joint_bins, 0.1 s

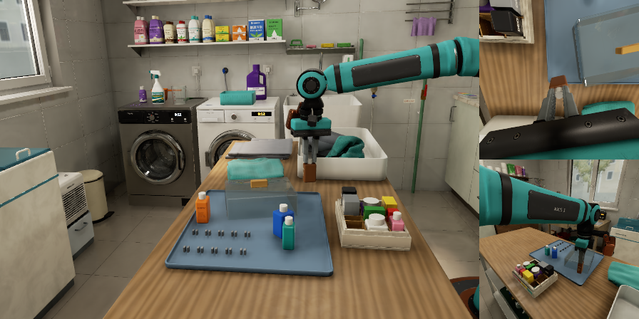R joints -3 0 100 0 79 71, 661 36 956, 0 0 -100, 93 38 0, 15. Base. Camera 541 1150 1293, 28 -91 -29, -96 -29 -3

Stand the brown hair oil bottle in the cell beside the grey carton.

120 124 129 128 130 141 21 128 128 128
